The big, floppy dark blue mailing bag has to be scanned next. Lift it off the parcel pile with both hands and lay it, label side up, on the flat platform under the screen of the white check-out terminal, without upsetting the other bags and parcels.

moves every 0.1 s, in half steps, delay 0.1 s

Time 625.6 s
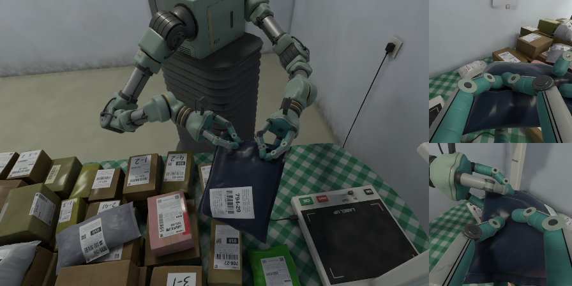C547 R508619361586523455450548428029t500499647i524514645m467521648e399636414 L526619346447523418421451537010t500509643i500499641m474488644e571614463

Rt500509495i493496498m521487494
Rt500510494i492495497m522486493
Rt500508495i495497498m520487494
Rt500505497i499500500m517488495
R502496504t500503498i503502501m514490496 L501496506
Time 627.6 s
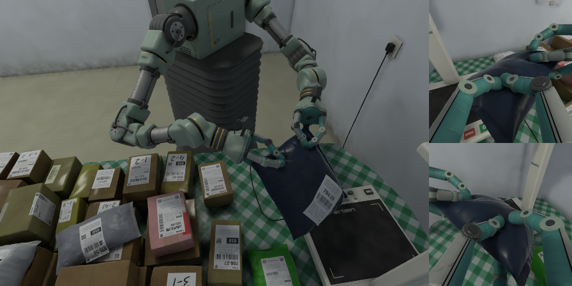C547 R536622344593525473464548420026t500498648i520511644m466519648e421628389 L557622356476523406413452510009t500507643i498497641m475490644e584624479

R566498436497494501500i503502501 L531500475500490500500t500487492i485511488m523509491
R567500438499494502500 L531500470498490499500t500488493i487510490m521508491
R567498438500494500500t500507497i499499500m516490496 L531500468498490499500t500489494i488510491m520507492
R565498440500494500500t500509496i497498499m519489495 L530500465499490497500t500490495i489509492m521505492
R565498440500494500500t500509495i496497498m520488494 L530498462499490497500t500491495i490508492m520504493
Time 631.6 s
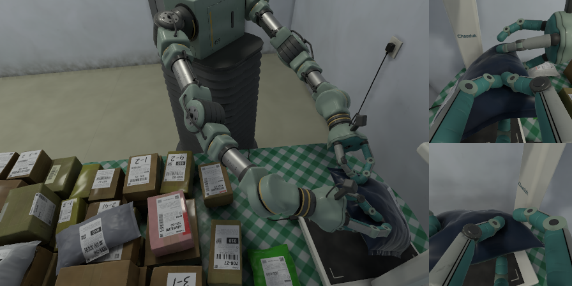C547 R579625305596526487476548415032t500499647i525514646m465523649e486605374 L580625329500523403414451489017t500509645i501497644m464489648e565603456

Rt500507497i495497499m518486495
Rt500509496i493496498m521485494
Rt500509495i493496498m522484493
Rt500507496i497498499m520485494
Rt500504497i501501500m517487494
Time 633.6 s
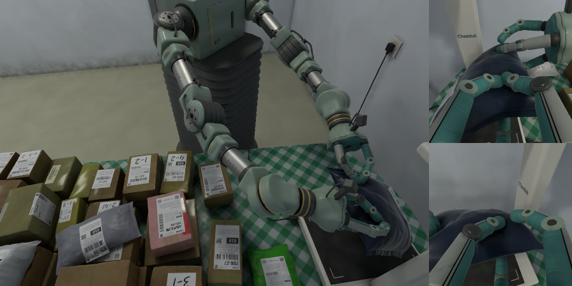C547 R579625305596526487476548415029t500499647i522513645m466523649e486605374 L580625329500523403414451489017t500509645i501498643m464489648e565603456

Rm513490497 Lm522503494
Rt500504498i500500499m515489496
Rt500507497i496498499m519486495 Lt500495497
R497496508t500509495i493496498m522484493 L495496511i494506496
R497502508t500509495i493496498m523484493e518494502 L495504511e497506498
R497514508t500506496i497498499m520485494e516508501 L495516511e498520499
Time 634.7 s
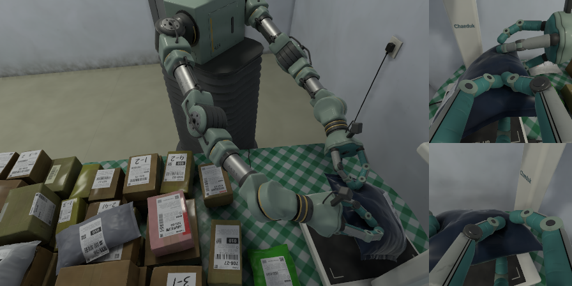C547 R579633304596526487476548415028t500499647i521512645m466523649e487610374 L580632329500523403414451489017t500509645i501498643m464489648e565610455

R498540511i502501500m514489496e509542501 L495540511e499546497
R498542511i502501500e509540501 L495540511e499546497
R496540509e507542500 L496540509e499546497
R496544509t500506497i497498499m518487495e509544501 L498546511e498550499
R496544509t500508496i493496498m521485494e509546501 L496546509e498550499
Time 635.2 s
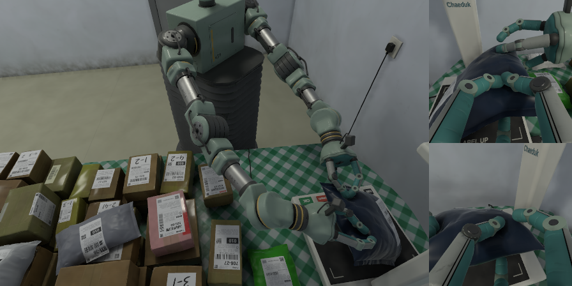C547 R579643304596526487476548415032t500499647i524514646m465523649e488620374 L580643329500523403414451489017t500509645i500498643m464489648e564620455

R498544511t500510495i492495497m523484492e507546500 L496544509e500552500
R499546509t500508496e507546500 L495546511e500552500
R497544508t500505497i499499500m520486494e507546500 L498544511e500552500
R497544508t500503498i502501501m518486494e507546500 L498546511i493505496e500552500
R497544508i503502502m517487495e507548500 L498546511t500494497e500552500
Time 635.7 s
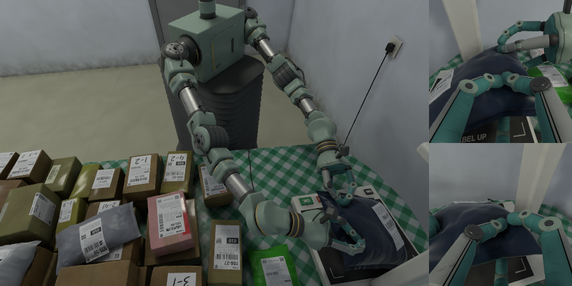C547 R579654304596526487476548415025t500503645i517510643m467522649e488630374 L580653329500523403413451489016t500509645i501498643m465488648e564630455

R499548509t500502499i504503501m515488495e509546501 L496550509e500552500
R497550508t500501499i504502501e509548501 L498550511i494505496e498554499
R499548509t500501500i504502501m514489496e507546500 L498548511t500494497m520504494e500552500
R497544508i503502501m514489496e507544500 L498546511e498550499
R497540508t500500501i503502501e506542499 L496540509t500494497i494504497m519505495e501548498
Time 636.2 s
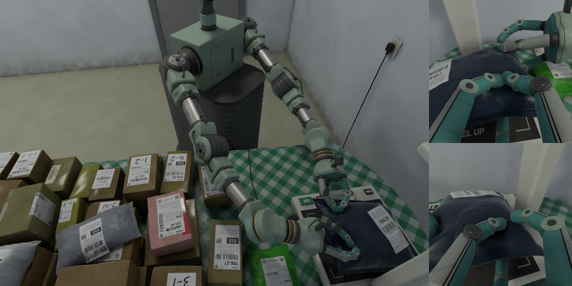C547 R579664305596525487476548415029t500502645i522512645m465523649e488641374 L580664329499523403413451489016t500510646i501499643m466486648e564641455

R497530508m514490496e501544498 L497530508m518505495e506546502
R497518508m515489496e501530498 L497518508t500494497i495503497e506532502
Rt500501499i499500499m516489495e503514499 Lt500494497m517505495e504516501
Rt500502499i498499499m518488495 Lt500495497
hold
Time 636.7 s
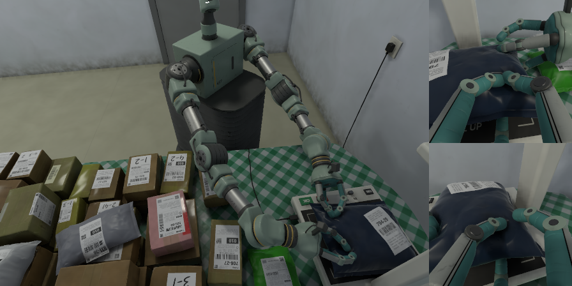C547 R579671305596525487477548415033t500502646i524514646m464523650e487650374 L580671329499523403413451489017t500511646i501500644m467485648e565649455

R497498508501500503500i498498500m519487495 Lt500494497
Lt500492496i493503496m519507494
R498496506i499499500m518487495 Lt500490495i491504495m521508493
Rm517488495
Ri501501500m516488495
Rt500499501i502502501m515489496
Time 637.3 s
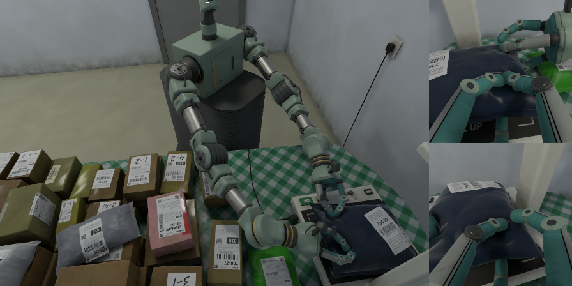C547 R579671305596525487476548415031t500503645i522512645m465523650e487650374 L580671329499523403413451489016t500511646i501501643m467485648e565649455

Ri503502501 Lt500492496i493503496m519507494
Rt500499501m514490496
Rt500499501 Li494503496m518507494
Rt500494502i503502500m512491496 L497496508503500499500t500497498i498500498m515505495
R498496506501500503500t500477505i512507502m502496498 Lt500516502i518489504m503498498
R498498506501500506500t500454503i520512501m492502497 Lt500537502i537477505m489491499
R499498509t500451500i521512500m489504496 L497494508503500499500t500541501i540473504m486489499
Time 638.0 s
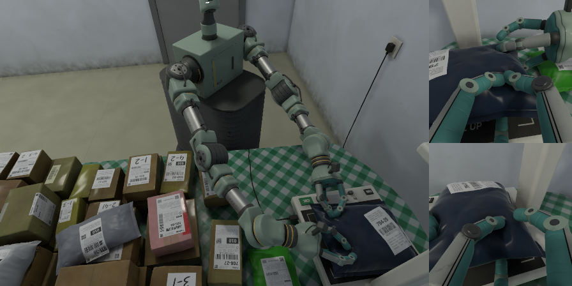C547 R579671305596525487476548415038t500495647i527516646m462524650e487649374 L580671329499524403413451489022t500514646i504501643m465483648e565649455

R501498510501500506500t500459497m491503496 L497494508503500499500t500539498i541470500m489491498
R501496510501500506500t500463496m495502498 L497492508504500501500t500520497i535477495m491494498
Rt500487499m499500500 Lt500505499i514491498
R496496507501500506500t500498500i495497500m506496500 L496494509t500498501i501500500
Rt500517501i478487497m522487498 L496496509503500499500i494504502m499499500
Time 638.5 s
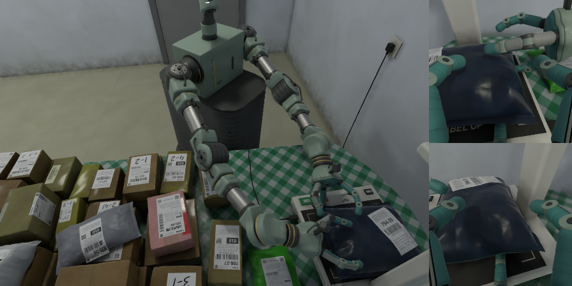C547 R579671305595528488475548416102t500435646i548528646m451529646e488648374 L580671329499526403413452488106t500560646i555468645m449470646e565648455

R496496507499500504500t500527498i465479491m536479491 L496496509503500499500m499500500
R497496508499500504500t500503499i507504500m495503500 L497496508503500499500t500499500m500500501
Rt500493499i519511502m483510501 L497494508503500499500m500501501
R498496506499500504500t500487500i526517502m477515501
Ri513508500m486509499 L496494509503500499500m501501500
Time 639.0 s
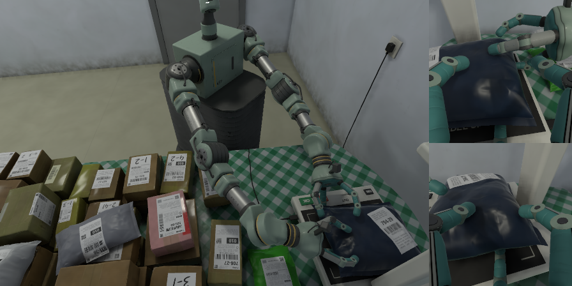C547 R579672305594531488474547416081t500449646i539522646m457524647e488648373 L580671329499528404413452487099t500556647i549471647m449470646e565647455

R497498508501500506500t500499501i503502500 Lm502501500
R496500507t500501500i498499500 L497494508503500499500m503502500
R496500507501502506500 Lm503502500
Rm496502499 L497494508503500499500m504502500
R496502507499500504500m497502499 L497494508
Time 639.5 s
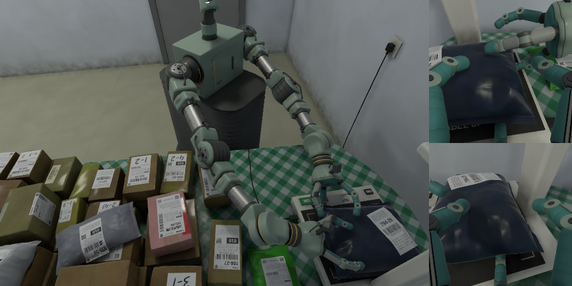C547 R579672305593534488472547416100t500444646i550529646m448530647e489646373 L580671329499530405413453486098t500556647i549471647m449471647e565646454

R496502507499500504500 L497494508502500501500m504502500
R496502507499500504500m498501499 L497494508502500501500
R496502507501500506500m498501499 L497494508504500501500
R488500504m498501499 L494492513
R477500499m498501499 L485494523m503501500
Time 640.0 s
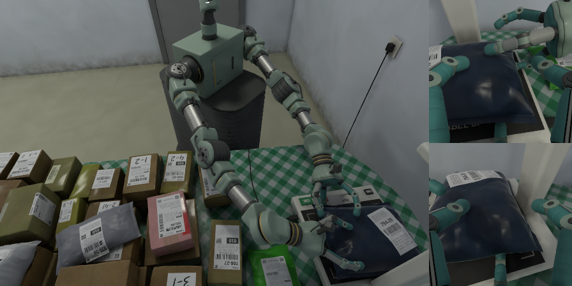C547 R579672305592536488471546416098t500444646i549528646m450529647e489645373 L580671329499531405413453485097t500556647i549471647m451472646e565645454

R463500495m499501499 L477496535
R448498488 L464500548
R434498481 L453498560
R425492480499500502500m498502500 L450490570
R424478481501500503500 L452478574500500500500m501502500
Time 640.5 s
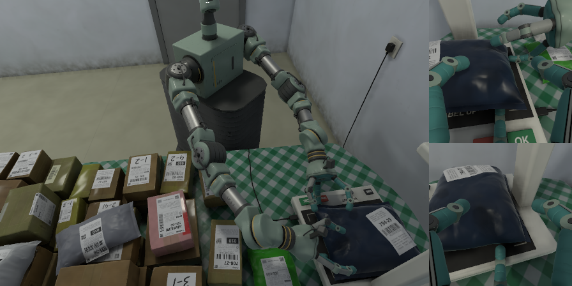C547 R572673302592538488470546416098t500444646i549528646m450529646e485645372 L575671335499533406413453484096t500556647i549471647m452471646e575652462

R432450491500500507500m501500501 L462454573503500499500
R440418504502500516500m502499501 L472426572507500500500m499500500
R448390514502500523500 L482400572512500500500m498499500
R454376520502500525500 L485386571512500500500
R460382521502500525500m501499500 L489394564512502500500
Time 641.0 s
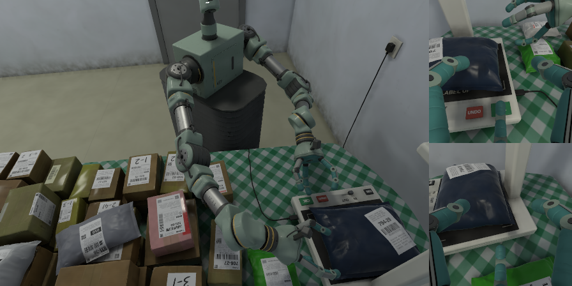C547 R559663299589544489467545417097t500444646i549528646m450529647e471643368 L568662349500536407413453482096t500556647i549471647m453473646e586655471

R469404518503500521500 L491414554510502499500
R478432512 L495440537
R487462508502500508500 L496466521504500501500
hold
hold
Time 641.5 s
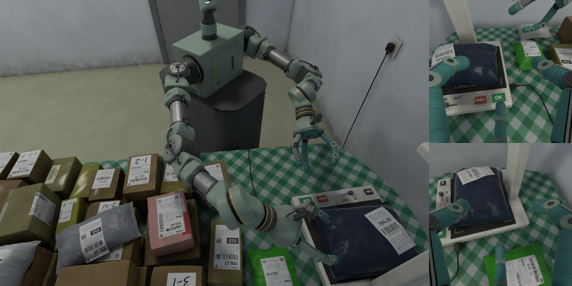C547 R553645302582556489461541418097t500444646i549528646m451528647e466631365 L567646359499542409413455480097t500556647i549471647m452472646e594643474

R499496504
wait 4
R501496506 L502498501
hold
hold
hold
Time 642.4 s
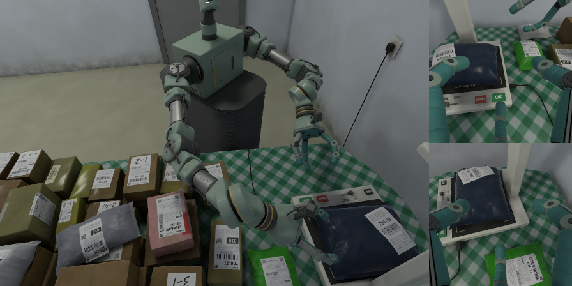C547 R553645302582556490461541418097t500444646i549528646m451528647e466630365 L567646359499542409413455480097t500556647i549471647m452472646e594643474

hold
hold
hold
hold
hold
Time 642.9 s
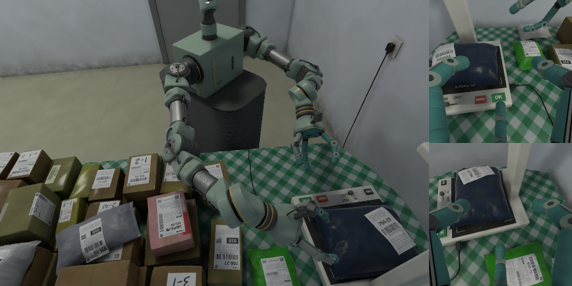C547 R553645302582556490461541418097t500444646i549528646m451528647e466630365 L567646359499542409413455480097t500556647i549471647m452472646e594643474

hold
hold
hold
hold
hold
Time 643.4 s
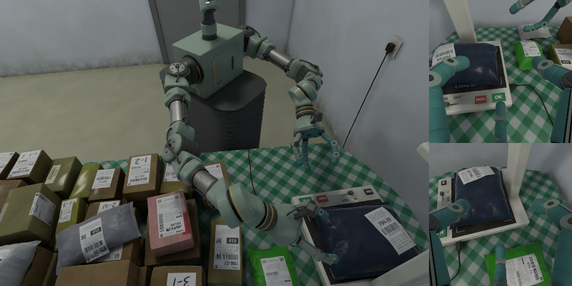C547 R553645302582556490461541418097t500444646i549528646m451528647e466630365 L567646359499542409413455480097t500556647i549471647m452472646e594643474

done
